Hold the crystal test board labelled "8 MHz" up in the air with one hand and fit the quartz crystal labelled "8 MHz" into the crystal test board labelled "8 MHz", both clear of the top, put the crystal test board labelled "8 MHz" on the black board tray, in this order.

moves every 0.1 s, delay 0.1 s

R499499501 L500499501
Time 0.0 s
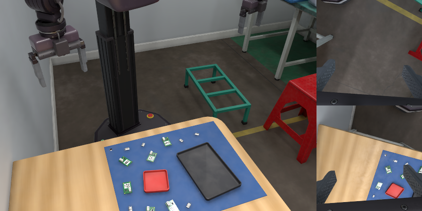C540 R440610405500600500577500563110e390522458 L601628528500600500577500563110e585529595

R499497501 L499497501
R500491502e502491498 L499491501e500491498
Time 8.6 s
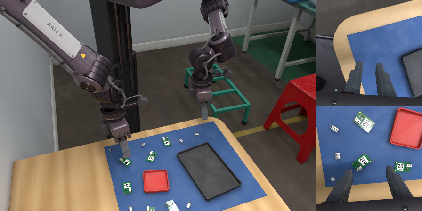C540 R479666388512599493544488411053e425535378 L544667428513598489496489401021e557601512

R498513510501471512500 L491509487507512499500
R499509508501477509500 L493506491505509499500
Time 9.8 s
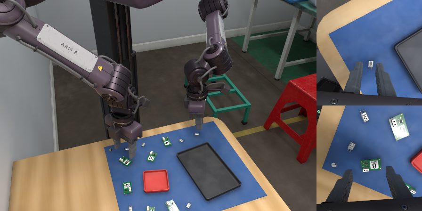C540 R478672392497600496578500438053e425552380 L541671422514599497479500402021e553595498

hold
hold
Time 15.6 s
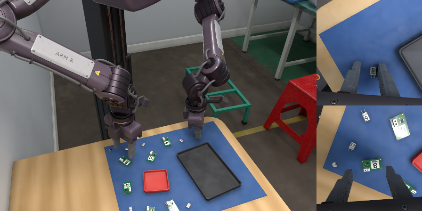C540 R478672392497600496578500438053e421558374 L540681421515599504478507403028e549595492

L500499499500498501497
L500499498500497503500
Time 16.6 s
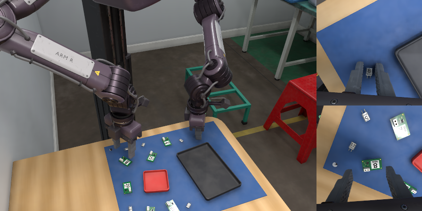C540 R478672392497600496578500438053e421558374 L540681419512599505481507402016e548594490

L500500502500500500497
hold
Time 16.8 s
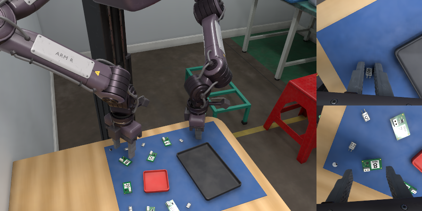C540 R478672392497600496578500438053e421558374 L540681419512599505481507402012e548594490

L500499502500500500497
hold
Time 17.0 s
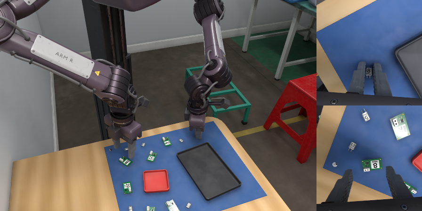C540 R478672392497600496578500438053e421558374 L540681419512599505481507402013e548594490

L500499501500500500497
hold
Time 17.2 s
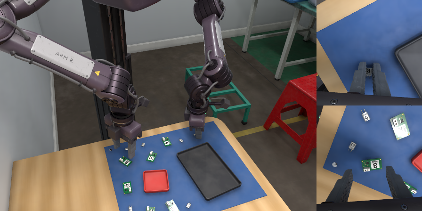C540 R478672392497600496578500438053e421558374 L540681420512599505481507402010e548594490

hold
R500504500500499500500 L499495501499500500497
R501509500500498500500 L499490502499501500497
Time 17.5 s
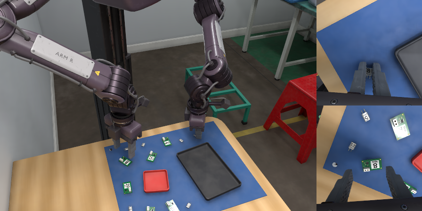C540 R478672392497600496578500438053e421558374 L540681419512599505481507402010e548594490

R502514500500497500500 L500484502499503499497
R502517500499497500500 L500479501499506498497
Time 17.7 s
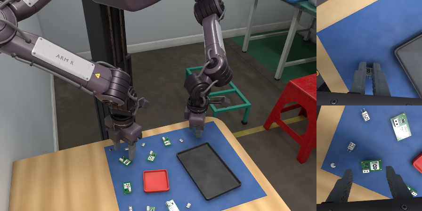C540 R478674392497600496579500439053e421560375 L540679419512599504480507402010e549594491

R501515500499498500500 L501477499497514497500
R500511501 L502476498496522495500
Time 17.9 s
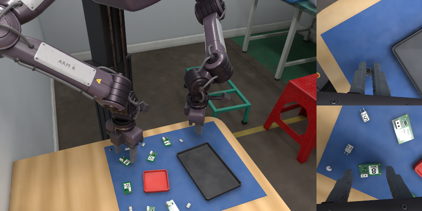C540 R478678391497600496581500441053e422563376 L540674419513599503476506403010e550594491

R500507501 L504476497495528493500
R500504501500499500493 L504477495494531491500
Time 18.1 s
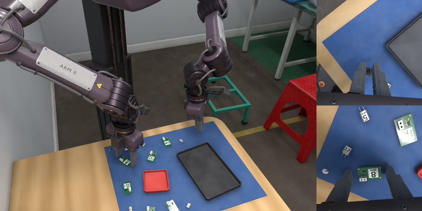C540 R478680391497600496581500442053e422565376 L541671419516599499465504406011e553593493

L504477496495532490500
L504476496495533488500
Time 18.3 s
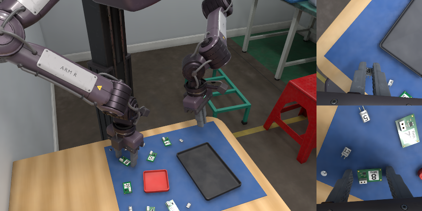C540 R478682391497600496582500442053e422566377 L542664417522597488440504420010e558592495

R500500501 L505476495496532487497
L504476495497531486497
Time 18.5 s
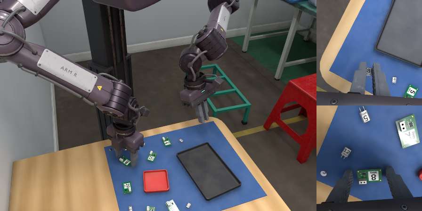C540 R479682391497600496582500442053e422566377 L543659416527594478422508438010e563588497

R499500502500500500493 L504474495497531484497
L505473496497530483497
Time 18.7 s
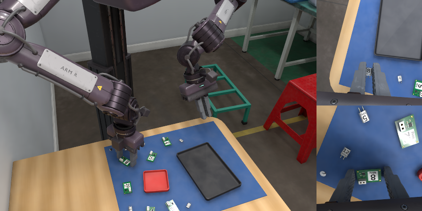C540 R479682391497600496582500442047e422566377 L544654415531590469411516458010e569584498

R499500501500500500493 L505472496497529482497
L504471496498529480500
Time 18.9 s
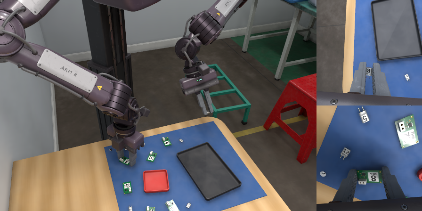C540 R479682391497600496582500442040e422566377 L545648414534585459406528480010e574577498

R499500501500500500493 L505469496499528479500
L505469495499527479500
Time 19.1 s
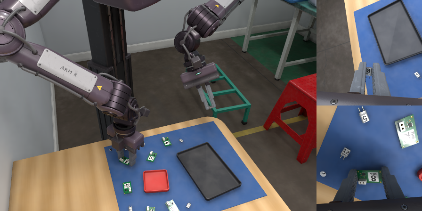C540 R479682391497600496582500442039e422565377 L546641413537579450409542500010e579568497

L505470496499525479497
L504472497499522481497
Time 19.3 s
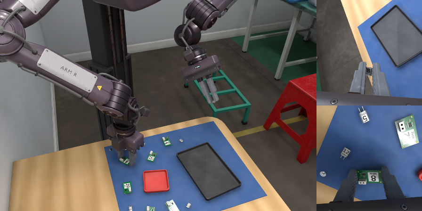C540 R479682391497600496582500442038e422565377 L547635411538572442420557518010e582558495

L503479498500516486497
L502486499500510491500
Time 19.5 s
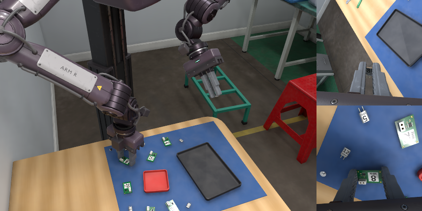C540 R479682391497600496582500442038e422565377 L548628411537566435433568531010e584547493

L500493500500505495500
L499497500
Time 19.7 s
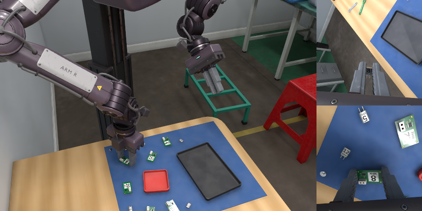C540 R479682391497600496582500442038e422565377 L549625410537563432442573536010e584541492

L500499501500500500497
L500499501499500500497
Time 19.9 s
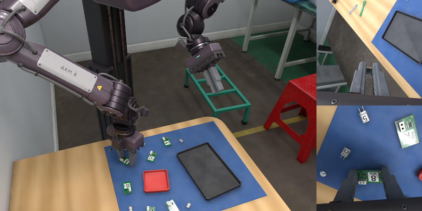C540 R479682391497600496582500442038e422565377 L549625410537563432443573537010e584541492

hold
L499499502500500500497
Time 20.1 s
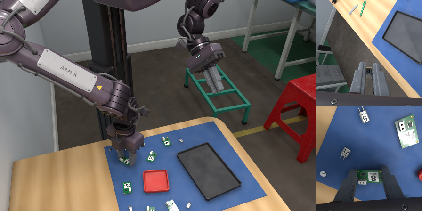C540 R479682391497600496582500442038e422565377 L549625410537563432443573537010e584540492

hold
L500500501500500500497
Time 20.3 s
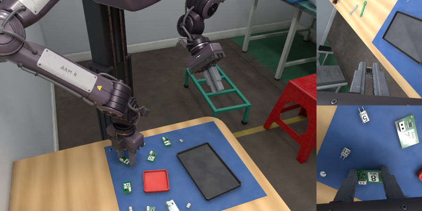C540 R479682391497600496582500442038e422565377 L549625410537563431443574537010e584540492

L500500501500500500497
R499500501500500500510
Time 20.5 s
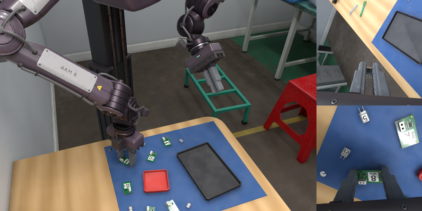C540 R479682391497600496582500442038e422565377 L549625410537563431443574537010e584540492

R499499501500500500506
L499499502500500500497
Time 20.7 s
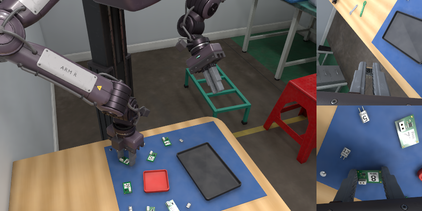C540 R479682391497600496582500442038e422565377 L549625410537563431443573537010e584540492

L499499502500500500497
L500499501500500500497
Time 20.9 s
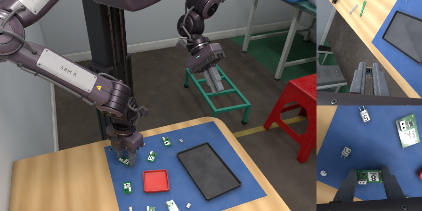C540 R478682391497600496582500442045e422565377 L549625410537563432443573537010e584540492

hold
hold
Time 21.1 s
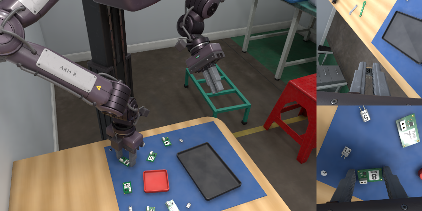C540 R478682391497600496582500442044e422565377 L549625410537563432443573537010e584540492

hold
L499499502499500500497
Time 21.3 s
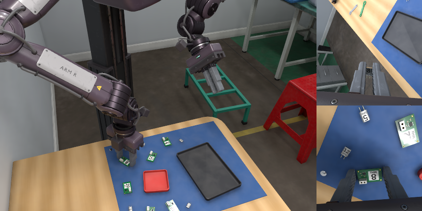C540 R478682391497600496582500442044e422565377 L549625410537563432443573537010e584540492

R501500501499499500497 L499499502499500500497
hold
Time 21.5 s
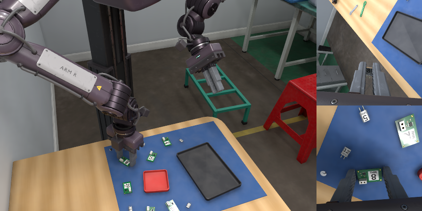C540 R479682391497600496582500442044e422565377 L549625410537563431443574537010e584540492

R500500501500499500500
R500500501
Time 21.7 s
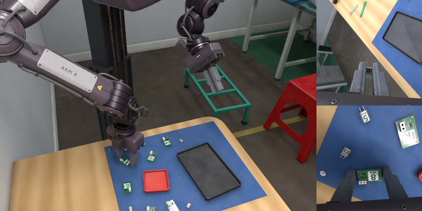C540 R479682391497600495582500443044e422566377 L549625410537563431443574537010e584540492

R500500501500500500497
R500500502500500500497 L500499501500500500497
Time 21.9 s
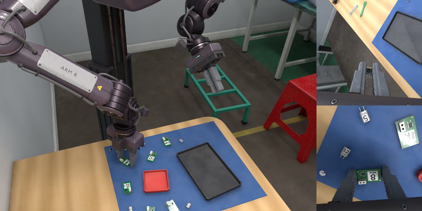C540 R479682391497600496582500443041e422566377 L549625410537563431443574537010e584540492

L500499502500500500497
R499500502500500500497
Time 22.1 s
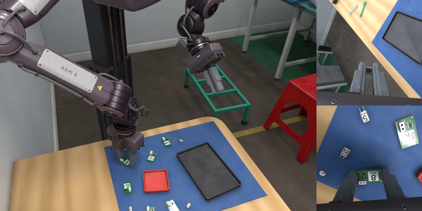C540 R479682391497600495582500443040e422566377 L549625410537563431443574537010e584540492

L499500502500499500497
L499499501500499500497
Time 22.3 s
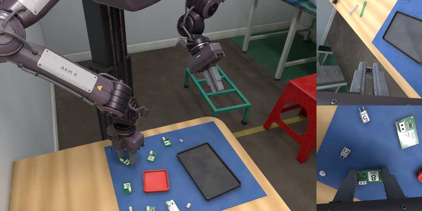C540 R479682391497600496582500443039e422566377 L549625410537563431443574537010e584540492

L500499501500500499497
hold
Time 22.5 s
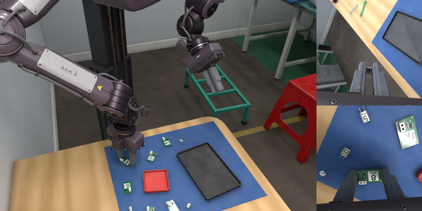C540 R479682391497600496582500443039e422565377 L549625410537563432443574536010e584541492

R500500501500500500497
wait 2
R499495501500500500490
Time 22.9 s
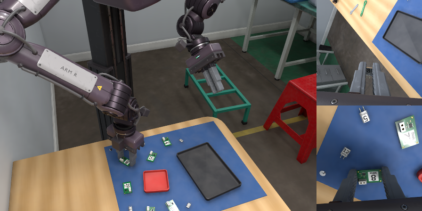C540 R479682391497600496582500443039e422566377 L549625410537563432443574537010e584541492

R500490502500500500490 L499499501
R502484503501503500490
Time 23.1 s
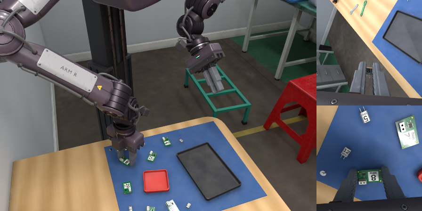C540 R479681391497600496582500443039e422565376 L549625410537563432443574537010e584541492

R505480503503506500500
R511482505506511500500
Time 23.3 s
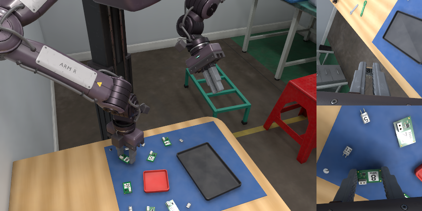C540 R479678392497600497581500442039e422563376 L549625410537563432443574537010e584541492

R518486507509517501500 L499499502
R523489508512523501500
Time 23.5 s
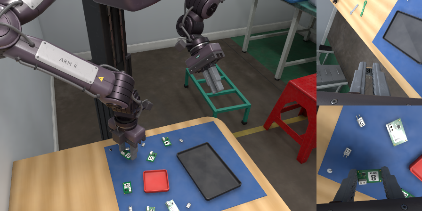C540 R480674392497600499578502438039e422562375 L549625410537563432443574537010e584541492

R526490509513526501500 L500499501499499500495
R527490509514528501500
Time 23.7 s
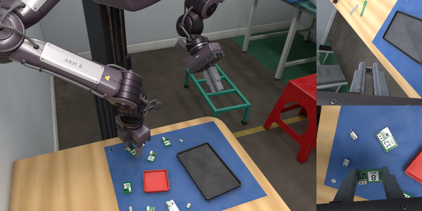C540 R487671394497599511564510424039e424565375 L549625410537563432443574537010e584541492

R528490509514529501500 L499499501
R529490510515530500500
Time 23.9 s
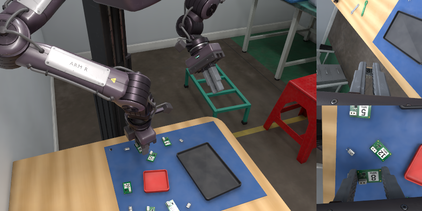C540 R493669396500598522546519413039e427568376 L549625410538562431443574536010e584542492

R531489510515532499500 L499499501500500501500
R531488509516533498500 L499499500
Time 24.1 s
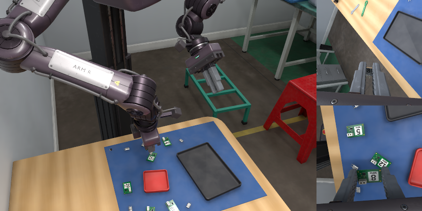C540 R499667398506594532525530408039e428571376 L549625410538562431443574536010e584542492

R532488509517533497500
R532488508518533496500
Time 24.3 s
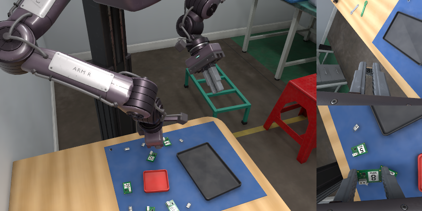C540 R506665400516590541502541409039e428572377 L549625409537562432443574536010e584542492

R532487508519532495500e491510512 L500499501
R533486507521531495500 L500499500
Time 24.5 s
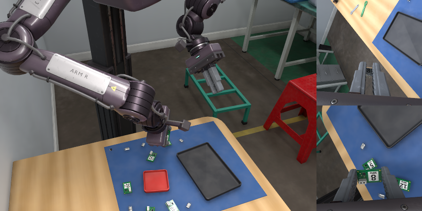C540 R514662401529583547481554418039e426573378 L549625409537563432443574536010e584542492

R534486507523530495500
R535485506525527495500
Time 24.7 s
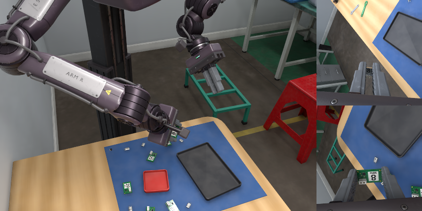C540 R519660402540576551468564430039e424576382 L549625409537562431443574536010e584541492

R536484505527524496500 L500500501
R537483504530520499500 L500500500500499500500
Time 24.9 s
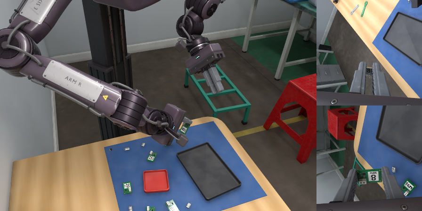C540 R527657404555565553457576451039e424580385 L549625409537562431443574536010e584541491

R538482504532517502500 L500499500
R538482504533512506500
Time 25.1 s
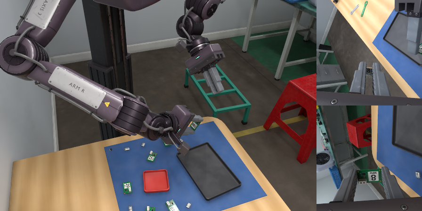C540 R537652405567548557452586485039e426586389 L549625409538563432442574536010e583542491

R537482503534508509500 L500499501499500501500
R535482502533504512500 L501500500
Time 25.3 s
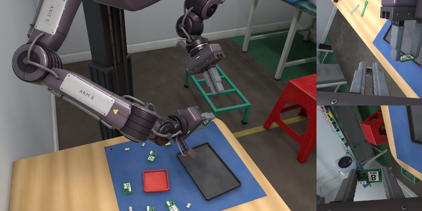C540 R546648405571536561448584512039e433592391 L549625408538563432442574535010e583542491

R531484503529502513500 L501501499
R523488502521500510500 L503504496
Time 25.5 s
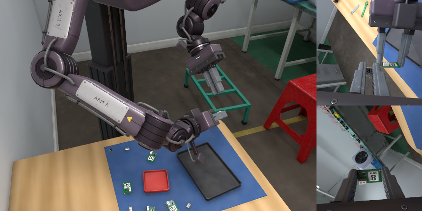C540 R554645405571525566441573535039e443595391 L549625408537562431441573535010e583541491

R514492502514500507500 L506509492
R506495501507500504500 L508513489
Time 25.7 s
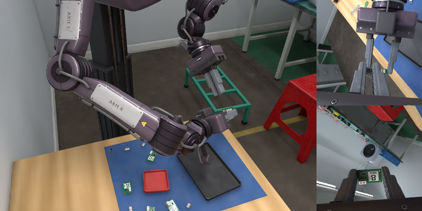C540 R559642406569521569437563545039e451596391 L549625407537562431441573535010e583541491

L510514487
L509513488
